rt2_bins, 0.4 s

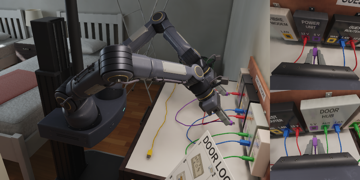R 659 -107 125, 67 0 -74, 0 -100 0, 14. L 653 135 128, 74 1 -67, 1 -100 0, 14. Base. Camera 547 -897 610, -27 85 -44, 95 30 0

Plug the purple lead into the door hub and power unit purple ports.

0 132 128 122 128 128 128 255 135 127 119 128 128 128 255 128 128 128
